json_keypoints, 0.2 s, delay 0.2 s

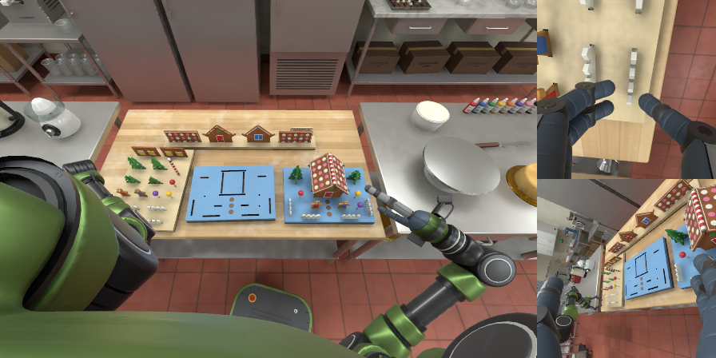R 416 -191 1269, 57 74 -36, 22 -56 -80, 126, tips 0 -75 146, 12 74 147, -12 74 147. L 269 703 945, 7 1 -100, -98 -21 -7, 24, tips 0 21 145, 12 -20 146, -12 -20 146. Base. Camera 97 19 1795, 50 13 -86, 26 -97 0
{"right": {"points": [348.0, -279.5, 1312.3, 400.2, -149.8, 1327.0, 432.2, -231.8, 1210.4], "thumb": [0.0, -74.9, 145.6], "index": [11.5, 73.6, 146.7], "middle": [-11.5, 73.7, 146.7]}, "left": {"points": [260.2, 701.8, 1064.2, 247.3, 698.2, 943.0, 290.0, 707.2, 946.1], "thumb": [0.0, 21.0, 145.2], "index": [11.5, -19.8, 146.5], "middle": [-11.5, -19.8, 146.5]}, "base": [0.0, 0.0, 0.000]}

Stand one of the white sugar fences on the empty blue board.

{"right": {"points": [348.2, -279.1, 1312.4, 400.4, -149.4, 1327.1, 432.3, -231.4, 1210.4], "thumb": [0.0, -74.8, 145.6]}, "left": {"points": [256.4, 694.2, 1038.4, 244.1, 691.8, 917.0, 287.0, 701.8, 920.5], "thumb": [0.0, 21.2, 145.3], "index": [11.5, -20.2, 146.6], "middle": [-11.5, -20.2, 146.6]}}
